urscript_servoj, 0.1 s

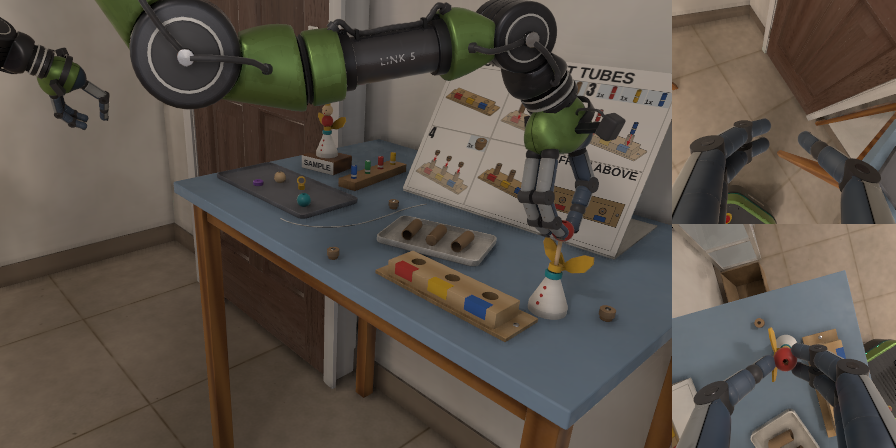R joints 48 22 77 2 -57 155, 461 -694 921, -13 -23 -97, -88 48 0, 16, tips 0 -17 145, 12 16 146, -12 15 146. L joints 18 -11 106 52 -57 81, 542 283 910, 57 11 -81, 51 -82 25, 30, tips 0 24 146, 12 -23 146, -12 -23 147. Torso joints 712. Base. Camera -231 -778 1185, 79 46 -39, 51 -86 2
servoj([0.8420, 0.3842, 1.3479, 0.0316, -0.9957, 2.6990]) # right
rq_move(223) # right
set_thumb([0.000, -0.017, 0.145]) # right
set_index([0.012, 0.016, 0.146]) # right
set_middle([-0.012, 0.015, 0.146]) # right
servoj([0.3187, -0.1852, 1.8538, 0.9124, -1.0021, 1.4186]) # left
rq_move(195) # left
set_thumb([0.000, 0.024, 0.146]) # left
set_index([0.012, -0.023, 0.146]) # left
set_middle([-0.012, -0.023, 0.147]) # left
set_torso([0.712])
set_base([0.000, 0.000, 0.0000])

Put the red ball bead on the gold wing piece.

servoj([0.8408, 0.3798, 1.2855, 0.0325, -0.9278, 2.6975]) # right
rq_move(253) # right
set_thumb([0.000, -0.010, 0.143]) # right
set_index([0.012, 0.009, 0.144]) # right
set_middle([-0.012, 0.010, 0.144]) # right
set_middle([-0.012, -0.023, 0.146]) # left
set_base([0.000, 0.000, 0.0002])
